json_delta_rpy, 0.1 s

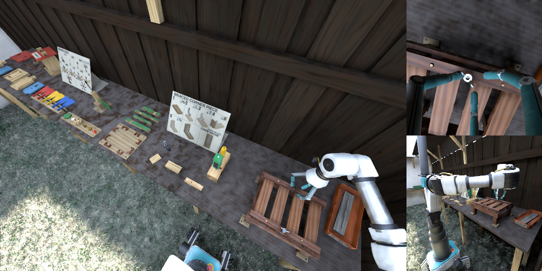R 608 -260 161, -1 1 -100, -23 -97 -1, 42, tips 0 -29 200, 23 14 200, -23 14 199. Base. Camera 160 27 988, 49 29 -82, 50 -87 -1

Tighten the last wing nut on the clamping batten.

{"arm": {"position": {"x": 3.2, "y": -6.6, "z": -0.2}, "rotation": {"roll": -0.1, "pitch": -0.1, "yaw": 0.0}}}
